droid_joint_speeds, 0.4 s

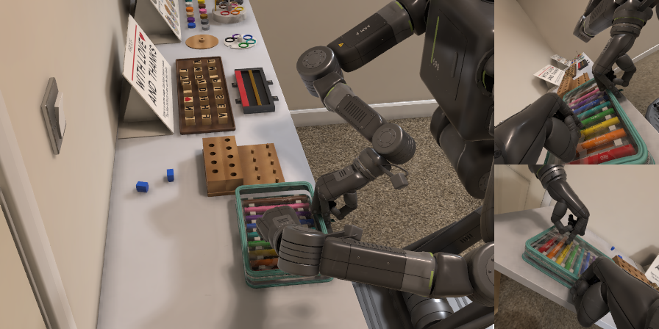R joints 65 -7 -102 102 -163 99 -70, 338 159 26, 14 10 -98, 99 3 15, 0, tips 21 44 80, 18 46 124, 6 44 75, -10 40 67, -22 39 60. L joints 32 49 -29 87 109 -74 -68, 442 233 55, -3 -35 -94, -18 92 -34, 0, tips 21 -44 80, 17 -47 124, 6 -44 74, -10 -40 66, -22 -39 60. Torso joints 278. Base. Camera 574 1014 851, -6 -79 -61, -100 8 -1

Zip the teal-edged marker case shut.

[0.26, 0.31, -0.24, 0.41, 0.13, -0.04, 0.29, 1.00, 0.000, 0.000, 0.000, -0.002, 0.003, 0.002, 0.000, 0.000, 0.000, 0.000, 0.000, 0.000, 0.000, 0.000, 0.000, 0.00, 0.00, 0.00, 0.00, 0.00, 0.00, 0.00, 1.00, 0.000, 0.000, 0.000, 0.000, 0.002, -0.002, 0.000, 0.000, 0.000, 0.000, 0.000, 0.000, 0.000, 0.000, 0.000, 0.001, 0.000, 0.000, 0.000]
